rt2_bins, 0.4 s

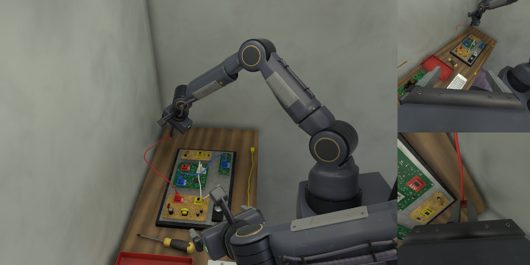R 514 -605 908, 23 -31 -92, 67 -64 39, 14. L 429 61 1166, 14 -78 -61, -96 -27 13, 110. Base. Camera 496 543 1778, -6 -79 -61, -99 12 -5

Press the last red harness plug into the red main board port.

0 120 144 151 157 101 80 255 128 128 128 128 128 128 0 128 128 128
